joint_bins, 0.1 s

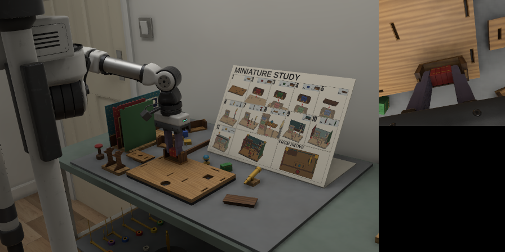R joints -70 98 101 132 91 76 118, 594 32 63, 0 0 -100, -1 100 0, 31. Torso joints 666. Base. Camera -173 -848 543, 65 68 -33, 71 -70 -7

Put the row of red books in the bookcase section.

128 128 128 128 128 128 128 0 128 128 128 128
